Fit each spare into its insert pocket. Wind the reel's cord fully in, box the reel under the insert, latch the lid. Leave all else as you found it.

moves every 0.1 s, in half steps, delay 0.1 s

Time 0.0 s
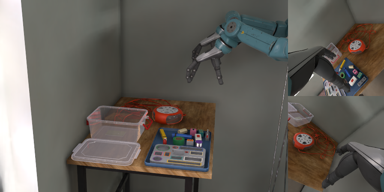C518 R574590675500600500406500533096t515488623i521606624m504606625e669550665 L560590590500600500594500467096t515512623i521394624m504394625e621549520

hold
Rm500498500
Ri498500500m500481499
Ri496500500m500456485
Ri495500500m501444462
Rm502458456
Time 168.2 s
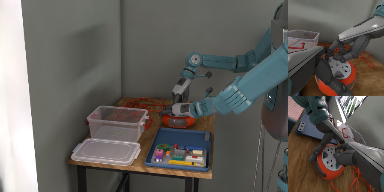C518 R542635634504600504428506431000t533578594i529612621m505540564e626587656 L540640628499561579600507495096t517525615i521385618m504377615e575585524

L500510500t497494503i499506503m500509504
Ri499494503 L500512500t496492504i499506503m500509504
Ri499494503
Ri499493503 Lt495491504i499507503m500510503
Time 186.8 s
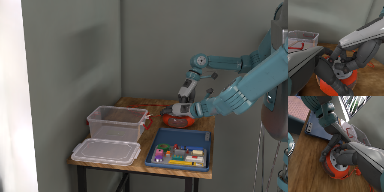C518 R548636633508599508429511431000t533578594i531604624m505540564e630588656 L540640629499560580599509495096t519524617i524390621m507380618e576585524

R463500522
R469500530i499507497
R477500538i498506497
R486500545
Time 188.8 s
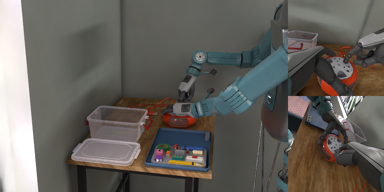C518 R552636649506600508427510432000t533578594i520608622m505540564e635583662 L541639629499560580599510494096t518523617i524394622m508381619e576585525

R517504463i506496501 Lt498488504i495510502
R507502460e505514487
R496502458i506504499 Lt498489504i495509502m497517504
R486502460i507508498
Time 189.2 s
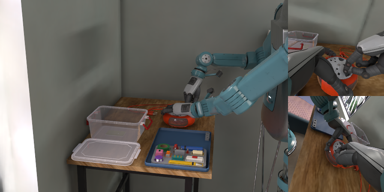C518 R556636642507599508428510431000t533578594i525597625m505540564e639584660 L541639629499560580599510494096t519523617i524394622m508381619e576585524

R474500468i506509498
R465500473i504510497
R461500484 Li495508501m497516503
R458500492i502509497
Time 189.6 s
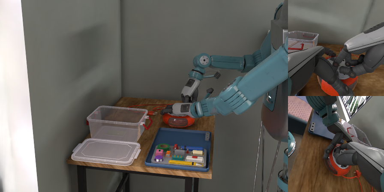C518 R552636635507599508428511431000t533578594i531601624m505540564e634587657 L540639629499560580599510494096t519524617i524394622m507381619e576585524

R457500505i502509497
R459502515 Lt497487504i495510502
R464500523i501508497 Lt497486505i495511503m497517504
R470500532i498508497 Lt497484505i496514504m497520505
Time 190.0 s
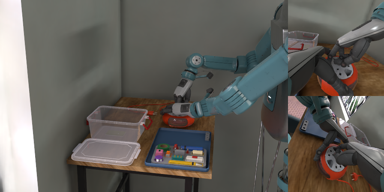C518 R544636635508599508429511431000t533578594i533606623m505540564e626588655 L540639629499560580599510494096t519524617i524394621m507381619e576585524

R478500541i497508497 Lt497481505i496516504m497522505
R488500544i496506498
R501500545i497503499 Lt497483505i496514503m498521505
R511498543i496501500 Li496512503
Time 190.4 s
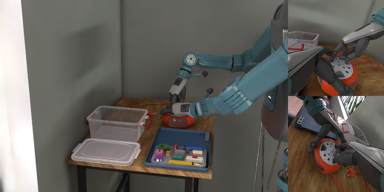C518 R540637642508599507429511430000t533578594i533615619m505540564e622586656 L540639629498560580599510495096t520523617i524395622m507381619e576585524

R521500541i495497501 Lt496485505i496511503m498521505
R531502533i495496502 Lt496486505i496509503m497518505
R537502522i497494502 Lt496487504i496508502m497517504
R543502510 Lt496488504i496505501m497515504
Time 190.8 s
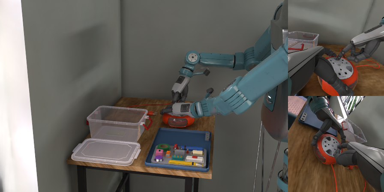C518 R544636649507599508429510431000t533578594i528620617m505540564e626584659 L540639629498560580599510495096t519523617i524395623m507381620e576585525

R545502499i500493503 Lt496490503i496503500m497513503
R544504486i504493503 Lt497486504i497502500m497510502
R532506483i507490505 Lt497487504
Ri509494503 Lt497486504i497504501m497512503
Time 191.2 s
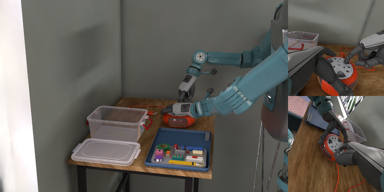C518 R552636650506599508427510432000t533578594i520613619m505540564e635583662 L541639629498560580599510494096t519523618i524394622m507380619e576585524

Ri507495502 L494516496t497485504i496507502m497514504
Ri505498501 Lt497484505i496508503m497515504
Ri505499500
R504504498i505500500
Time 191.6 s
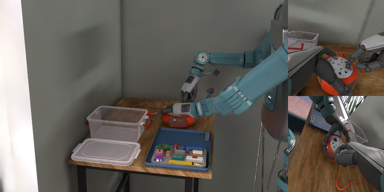C518 R553636648507600507428510431000t533578594i527606623m505540564e636583661 L541639629499560580599510494096t519521618i525393622m507379618e576585524

R510502487i505500500 Lt497485505i496507502
R518502475i504502499
R516502465 Lt497486504i496505501m497513504
R506502461 Li497504501m497512503
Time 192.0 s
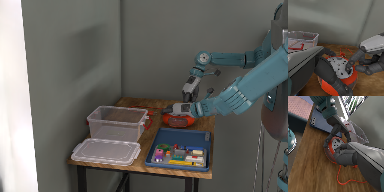C518 R555636646507599508428510431000t533578594i529605623m505540564e638583661 L541639629499560580599510494096t519522618i524394623m507380619e576585524

R492502460i502504498
R484502461i501505498 Lt497487504
R474500468i501506498
R468500474i501506498
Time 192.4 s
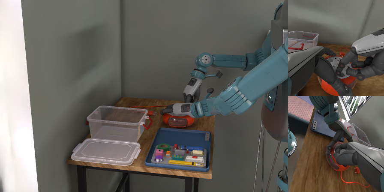C518 R555636638507599508428511431000t533578594i530605623m505540564e637585659 L541639629499560580599510494096t519521618i525393622m507379618e576585524

R461500484i501507498
R458502492i500508497
R456502503i500509497
R460500512i499509497 Li496506502m497514504
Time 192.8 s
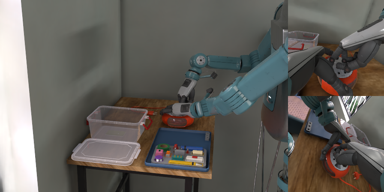C518 R548636634507599508429511431000t533578594i530607622m505540564e630587657 L540639629498560580599510495096t519521618i525392622m507379618e576585524

R464500523i499508497
R470500532
R477500540i498506497
R488498544i497504498
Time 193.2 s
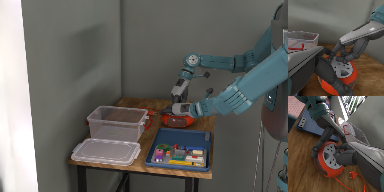C518 R541637638508599508429511430000t533578594i531612621m505540564e623587656 L540639629498560580599510495096t519521618i525392622m507378618e576585524

R499500546i496502499
R509500544i496501500
R520500537i496497502 Lt497489503i496506501
R528500532
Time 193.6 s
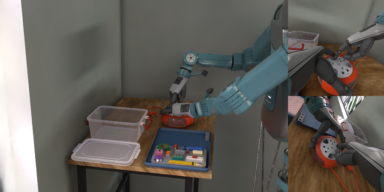C518 R541636646507599507429510430000t533578594i530620617m505540564e623585658 L540639629498560580599510495096t519521618i525392622m507378618e576585525

R536502524
R540502514i500492504 Lt497488504i496507502m497515504
R544502501i500493503 Lt497486504i496509502
R543504489i504492504e540502503 Lt497485505m497516505
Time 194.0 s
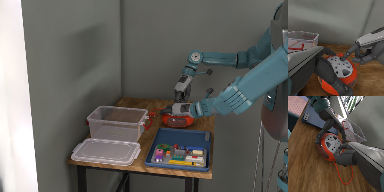C518 R547636651507599508428510431000t533578594i523619617m505540564e630583661 L540639629498560580599510495096t519521618i525392622m507378618e576585525

R540506477i506489504
R532506467i507491503 Lt497484505i496509503
R523504462i507494501 Lt497482505
R513504458i506497501
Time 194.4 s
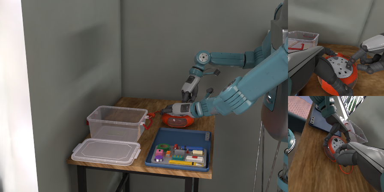C518 R555636647506599508428510432000t533578594i524608622m505540564e638583661 L540639629498560580599510495096t519522618i525393622m507379618e576585524

R501504456
R494502459i505503499 Lt497485505i496508502
R493502473i505503499 Lt497486504m498515504
Ri504503499 Lt498487504i496507502
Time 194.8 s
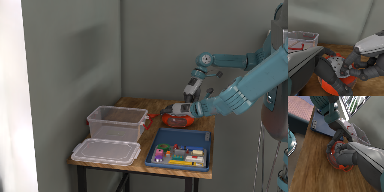C518 R555636639507599508428511431000t533578594i528601624m505540564e638585660 L540639629498560580599510495096t518521618i525393623m507378618e576585524

Ri504505498 Lt498488504
Ri503506498 Li496506501
Ri503508497
Ri503509497
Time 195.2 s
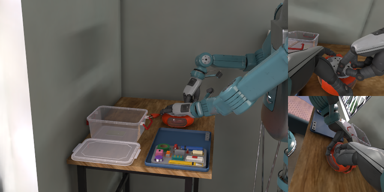C518 R555636638507599508428511431000t533578594i529602623m505540564e637585659 L540639629498560580599510495096t519521618i525393623m507379618e576585524

Ri503510497 Lt497487504
Ri503511496 Lt497485504i496508502m497515504
Ri502509496 Lt497484505
R498500494i502508496 Li496509503m497516505
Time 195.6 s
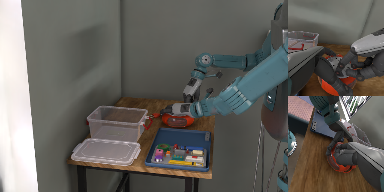C518 R555636638507599508428511431000t533578594i530608622m505540564e637585659 L540639629498560580599510495096t519521618i525393622m507379618e576585524

R491500489
R484500483i502507497
R479500481 Lt498486504i496508502m498515504
R478500483i501507497 Lt498487504i496506501m498514504
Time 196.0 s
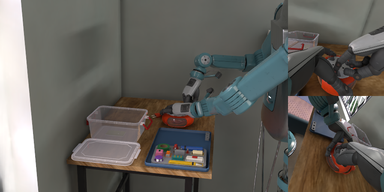C518 R554636637507599508428511431000t533578594i530610621m505540564e636586658 L540639629498560580599510495096t518521618i525394623m507379619e576585524

R477500486 Lt498488504
R474502489 Lt497487504i496505501m497513503
R474502494 Lm497513504
R473502498 Lt497485505i496506502m497514504
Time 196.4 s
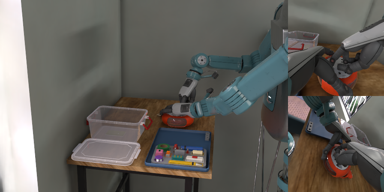C518 R549636635507599508428511431000t533578594i529609621m505540564e631587657 L540639629498560580599510495096t518521618i525393622m507379618e576585524

R474500500 Li496507502
R477500501
R483500501i500508497
Ri499508497
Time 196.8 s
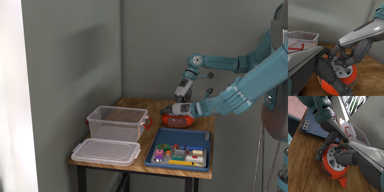C518 R545636635508599508429511431000t533578594i531609621m505540564e627588656 L540639629499560580599510495096t518521618i525393622m507378618e576585524

Ri498508497
Ri497508497
hold
Ri497508497
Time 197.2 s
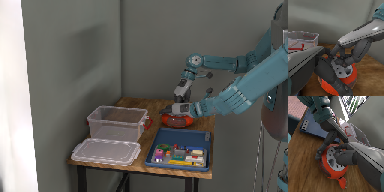C518 R545636635508599508429511430000t533578594i531609621m505540564e626588656 L540639629498561580599509495096t518521618i525393622m507378618e575585524

Ri497508497
hold
hold
R484500504i498508497
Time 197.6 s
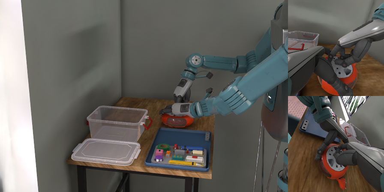C518 R545636635508599508429511430000t533578594i529611621m505540564e626588656 L540639629498561580599510495096t518521618i525393622m507378618e575585524

R475500508i499508496 Lt498486504
R475500513i498506497
R479500513i498505497
Ri497507496
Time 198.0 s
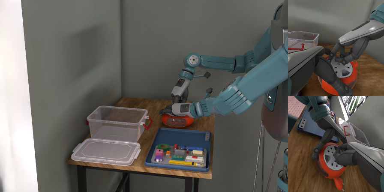C518 R542636636508599508429511430000t533578594i530610622m505540564e624587655 L540639629498561580599510495096t518521618i525393622m507378618e575585524

Ri496507497
hold
Ri495506498 Lt497489504m497517505
hold
Ri494506497
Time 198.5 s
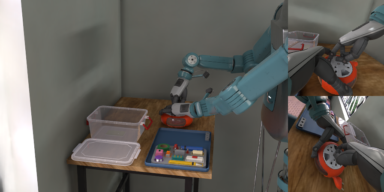C518 R541637637508599508430511430000t533578594i531611621m505540564e623587655 L539639629498561580599510495096t519520619i525392622m507377618e575585524

hold
Ri494505498
Ri494505498
R492496501i494504498 L504514498t498494502i498504501m498508503
R491488499 L504510498t501500500i500500501m500500501
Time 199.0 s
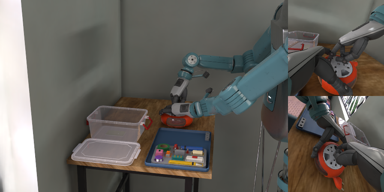C518 R541637637508599508430511429000t533578594i530611621m505540564e623587655 L539639629498561580599509495096t518520619i525392622m507377618e575585524

R493482499i494504498 L504506498t497501499i500499499m500499499e507506497
R495480498 L504504498t500502499i499499499m499500499e508508494
R497480497 L502488495t500503498i499499498m499500498
R499484498 L500468485t502504497i499498498m499500498
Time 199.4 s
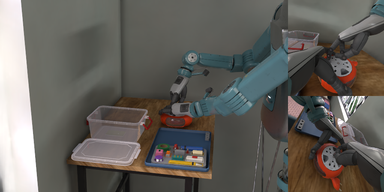C518 R541633636507599508429511430000t533578594i525613620m505540564e623587656 L540639629499561579600508495096t518521618i526389621m508374616e576586524

R499488498i497502499 L496446474499500498500t498509495i498487491m498496494
Ri503498501 L493434457496504502500t496513490i497482487m498493492
Ri505496502 L494434438489510505500t497511491i497485489m498495494e434478419
L495448414483516507500i498492494m498498497e428466404
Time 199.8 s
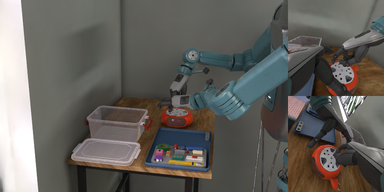C518 R540631636507599508429510431000t533578594i525614620m505540564e623586656 L539628621500563578599508493096t516533611i523375611m506369610e569586514

Ri503497501 L495460398478522509500t500502497e431456396
L495466394476524510500m499501500e440446397
R499488503 L495468394476524510500e448436400
R497466503 L495468394476524510500i499500500e456430404
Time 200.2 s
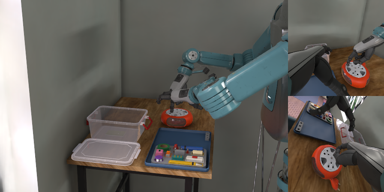C518 R540631636507599507429510431000t533578594i529610621m505540564e623586656 L538620600506574567597513477096t515536606i522371607m504369608e554577493

R493442494501500497500 L495468394476524510500e466424406
R490424476505500496500 L495468394476524510500e475420409
R490432450508500492500 L494468392476524510500e483414412
R490462422510500487500 L496470391476524510500e493412414
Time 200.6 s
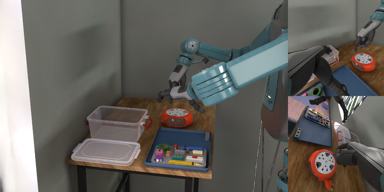C518 R539618633509599510429513431000t533578594i529610621m505540564e619583658 L537613577509585552590515459096t515536606i521371607m504369608e547562474

R489486416512500487500 L497468393476524510500e503410417
R490494424511500489500 L495468394476524510500e513410421
R496496443508500492500 L495468394474524511500e523410424
R497498460507500495500 L495468394474524511500e531410429
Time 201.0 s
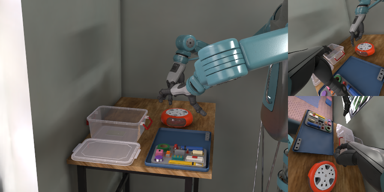C518 R537615617518597517430525433000t533578594i529610621m505540564e608584652 L536607554509593535581514442096t515536606i521371607m504369608e547544456

R497498477503500497500 L497468393476524510500e541412436
L497468393475522508500e552424431
L496468396476522510500e561452434
L496472402476522510500e567478431
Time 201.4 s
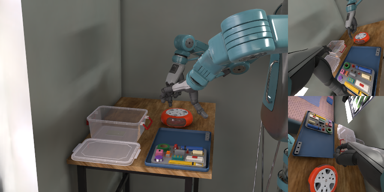C518 R537614613520596519431527433000t533578594i529610621m505540564e604584648 L535600531506598517569508428096t515536606i521371607m504369608e556527440

L497476413480520508500e564496441
R500502500 L496480428483516507500e555508456
L498482447487512505500e546512464
L498488464490508502500e529510477
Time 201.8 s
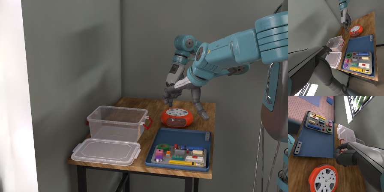C518 R537615613520596519431527433000t533578594i529610621m505540564e604585648 L535596514501600504559503419096t515536606i521371607m504369608e569526427

L499496477494504500500
hold
hold
hold
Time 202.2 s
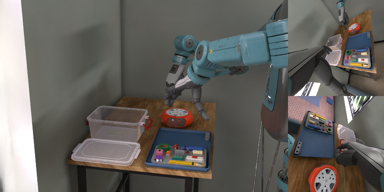C518 R537615613520596519431527433000t533578594i529610621m505540564e604584648 L535595509500600500556500417096t515536606i521371607m504369608e574527424

B504500500
B516500500
B532502499
B545503499
